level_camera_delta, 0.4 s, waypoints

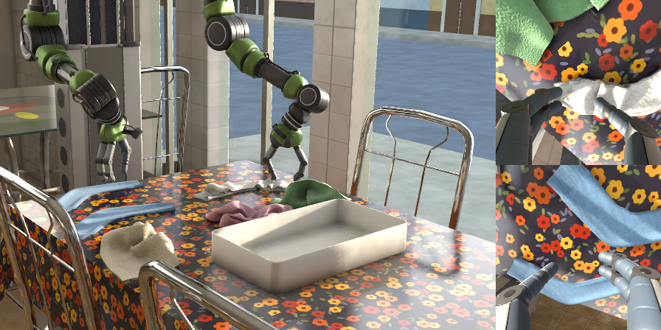R -340 526 1844, 1 100 1, -37 1 -93, 59, tips 0 -39 145, 12 38 147, -12 38 147. L 115 570 1992, 0 100 0, -100 0 9, 46, tips 0 32 145, 12 -32 147, -12 -31 147. Base. Camera 1391, 0 26 97, 100 -2 0

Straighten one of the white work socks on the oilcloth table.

R395514467497485500499t500500500i500500500m500500501 L500517500t500500500i500500500m500500500 B500500500
